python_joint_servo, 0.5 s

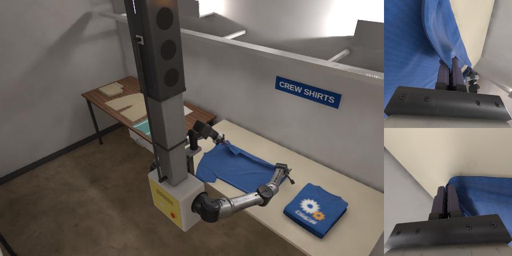R joints 74 20 -73 39 62 -44 -56, 824 -252 50, 66 9 -74, -74 24 -63, 5. L joints 72 39 -67 61 99 -51 -125, 743 269 108, 51 -55 -66, 47 -47 75, 4. Torso joints 245. Base. Camera -676 -964 1529, 54 63 -55, 73 -68 -7
right.servo_j([1.296, 0.351, -1.275, 0.680, 1.087, -0.774, -0.978])
right.gripper.move(0.005)
left.servo_j([1.253, 0.675, -1.175, 1.073, 1.728, -0.887, -2.187])
left.gripper.move(0.004)
torso.move(0.245)
base.move(0.000, 0.000, 0.000)

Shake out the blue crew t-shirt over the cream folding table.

right.servo_j([1.293, 0.423, -1.353, 0.837, 1.056, -0.821, -0.905])
right.gripper.move(0.000)
left.servo_j([1.176, 0.766, -1.192, 1.245, 1.738, -0.879, -2.224])
left.gripper.move(0.006)
